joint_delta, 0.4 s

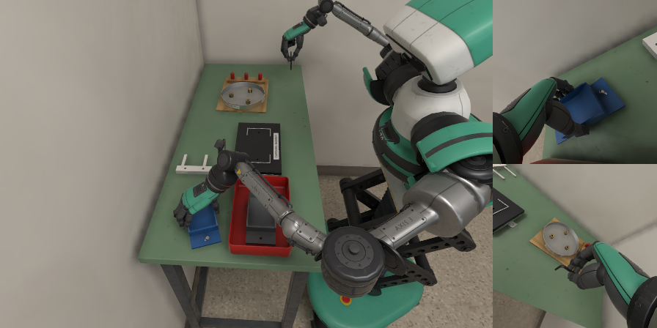R joints 129 119 -92 117 89 -80 -2, 354 -515 175, 1 0 -100, 100 0 1, 0, tips 15 39 124, 24 54 125, 6 53 125, -10 43 56, -22 41 51. L joints 88 40 -84 93 46 -77 74, 623 159 26, 0 0 -100, -96 -30 0, 75, tips 16 -1 125, 21 -91 125, 4 -91 125, -13 -90 121, -27 -89 109. Torso joints 211. Base. Camera 448 622 695, 6 -70 -71, -100 -7 -2

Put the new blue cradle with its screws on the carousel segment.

Rt502515495i498492497m499492496r500500500l500500500 L503501503502504495498485t499479500i500511500m501505500r500504500l500499500 B500500500
